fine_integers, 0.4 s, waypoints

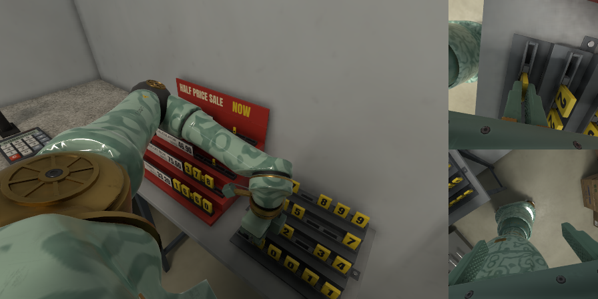R 313 -153 427, 0 0 -100, 0 -100 0, 110. L 351 261 51, 0 0 -100, 95 30 0, 7. Base. Head 56 38. Camera 119 72 552, 44 65 -62, 83 -56 0
31295,-15315,42684,-31411,-6,25,11000,35063,26137,5129,-18609,-25278,-56,691,0,0,0,9785,6687

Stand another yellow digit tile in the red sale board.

31298,-15311,42684,-31411,-8,16,11000,34988,26598,7661,-18609,-25277,-59,0,3,-8,-2,9769,6693
